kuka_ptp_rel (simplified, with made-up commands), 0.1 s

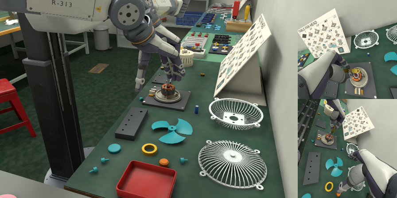R joints 108 75 -118 118 105 -44 -27, 458 -259 193, 0 -1 -100, 49 87 0, 96, tips 15 -12 123, 21 106 124, 4 106 125, -13 107 122, -28 104 102. L joints 69 19 -89 124 35 -110 124, 430 0 148, 5 -16 -99, -91 -42 2, 4, tips 16 -32 125, 16 -59 126, 7 -44 67, -10 -42 60, -22 -40 54. Torso joints 730. Base. Camera 628 -820 459, -28 83 -48, 95 32 0

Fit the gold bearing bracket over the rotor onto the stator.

R: PTP_REL {A1 -0.05, A2 -0.02, A3 -0.03, A4 0.00, A5 -0.05, A6 0.07, A7 0.01}
L: PTP_REL {A1 0.55, A2 0.04, A3 -0.90, A4 -0.10, A5 0.25, A6 0.65, A7 0.67}
L: GRIP(0.0)
